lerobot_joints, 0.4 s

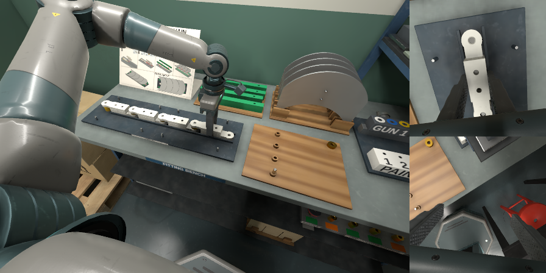R joints 129 54 -90 125 -58 106 -73, 420 -282 312, 7 -10 -99, -54 -84 4, 128. L joints 110 40 -118 112 -81 72 -17, 560 215 42, -1 1 -100, -99 -12 1, 36. Torso joints 548. Base. Head 26 48. Camera 126 34 512, 61 29 -74, 43 -90 0
{"right_j1.pos": 129.0, "right_j2.pos": 53.5, "right_j3.pos": -89.5, "right_j4.pos": 124.6, "right_j5.pos": -58.2, "right_j6.pos": 106.3, "right_j7.pos": -73.4, "right_grip.pos": 100, "left_j1.pos": 109.7, "left_j2.pos": 40.2, "left_j3.pos": -117.6, "left_j4.pos": 111.8, "left_j5.pos": -80.8, "left_j6.pos": 71.8, "left_j7.pos": -16.7, "left_grip.pos": 28, "t1.pos": 548.3, "forward.pos": 0.0, "left.pos": 0.0, "turn_left.pos": 0.0, "pan.pos": 25.7, "tilt.pos": 47.6}

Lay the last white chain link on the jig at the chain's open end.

{"right_j1.pos": 128.9, "right_j2.pos": 53.5, "right_j3.pos": -89.5, "right_j4.pos": 124.6, "right_j5.pos": -58.2, "right_j6.pos": 106.3, "right_j7.pos": -73.4, "right_grip.pos": 100, "left_j1.pos": 109.6, "left_j2.pos": 40.0, "left_j3.pos": -117.7, "left_j4.pos": 111.7, "left_j5.pos": -80.9, "left_j6.pos": 71.9, "left_j7.pos": -16.6, "left_grip.pos": 39, "t1.pos": 548.3, "forward.pos": 0.0, "left.pos": 0.0, "turn_left.pos": 0.0, "pan.pos": 25.7, "tilt.pos": 47.6}
